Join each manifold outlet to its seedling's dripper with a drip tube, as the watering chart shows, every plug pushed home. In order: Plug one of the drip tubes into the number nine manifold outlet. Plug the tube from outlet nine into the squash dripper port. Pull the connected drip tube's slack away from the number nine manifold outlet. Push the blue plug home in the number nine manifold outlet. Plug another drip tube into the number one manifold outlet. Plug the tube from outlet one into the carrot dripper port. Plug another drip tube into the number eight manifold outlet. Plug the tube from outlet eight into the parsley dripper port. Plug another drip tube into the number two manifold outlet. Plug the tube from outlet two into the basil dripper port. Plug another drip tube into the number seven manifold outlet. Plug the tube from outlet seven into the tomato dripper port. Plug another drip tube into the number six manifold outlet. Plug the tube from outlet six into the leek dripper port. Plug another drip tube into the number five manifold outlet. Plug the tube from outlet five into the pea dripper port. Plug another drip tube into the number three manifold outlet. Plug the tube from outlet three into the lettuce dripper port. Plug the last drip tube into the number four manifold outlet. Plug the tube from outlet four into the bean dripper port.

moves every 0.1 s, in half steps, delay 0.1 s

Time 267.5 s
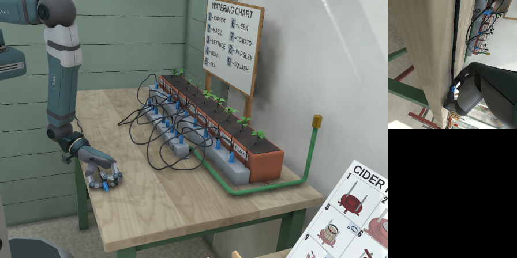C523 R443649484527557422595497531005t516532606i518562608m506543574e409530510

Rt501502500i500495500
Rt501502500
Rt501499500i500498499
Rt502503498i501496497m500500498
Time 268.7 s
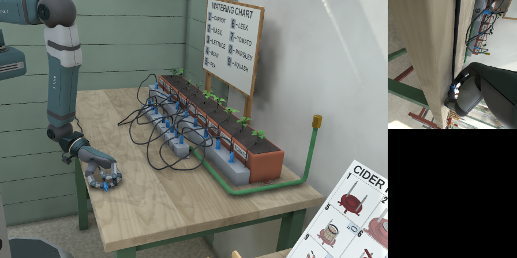C523 R443649484527557422595496531002t517534605i518559608m506543567e409530510

R498494500t502510496i503488494m500500497
R500480500t502510495m500501498
R503458504502500500500t501510496i501489494m500501498
R510440510508500498500t500506498i498493496
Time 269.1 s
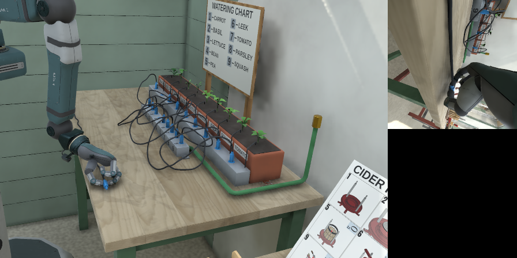C523 R443646485527557423595497531002t518534605i522558608m506544564e408527510

R530428519519504494500t501504499i498494497m500501499
R554422526529506492500t501505498
R572418535539508491500
R583416541545512489500
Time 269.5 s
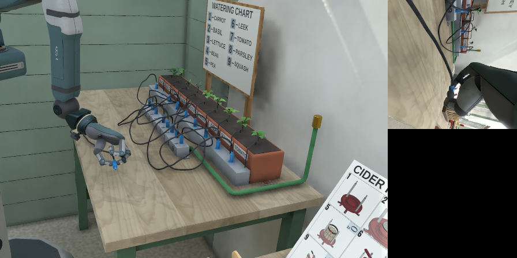C523 R451630490528568432596488527003t518534606i518558608m506545563e406510516

R588418542549514491500t500506497i501494496
R590422546549516493500t500507497i501492496
R588426554549518493500t501508496i502491495
R583428563550518495500t501510495i502490494
